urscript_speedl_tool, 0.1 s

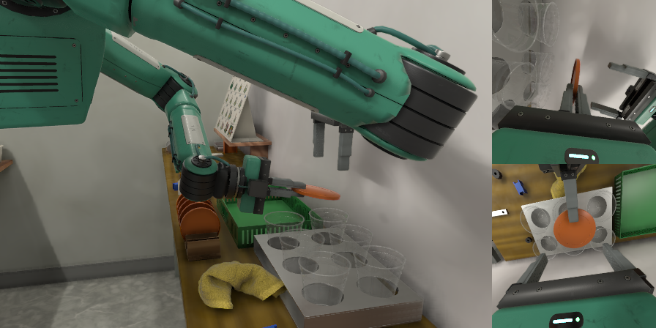R 173 175 787, 0 100 1, -23 -1 97, 108. L 110 243 783, 98 16 16, 14 -99 9, 6. Base. Camera 452, 0 23 97, 100 0 0

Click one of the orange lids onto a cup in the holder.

speedl(in_tool([-0.002, -0.004, 0.001, 0.00, 0.00, 0.00]), a=5) # right
rq_move(6) # right
speedl(in_tool([-0.055, 0.007, 0.065, -0.45, 0.15, 0.18]), a=5) # left
rq_move(240) # left
set_base([0.000, 0.000, 0.00])
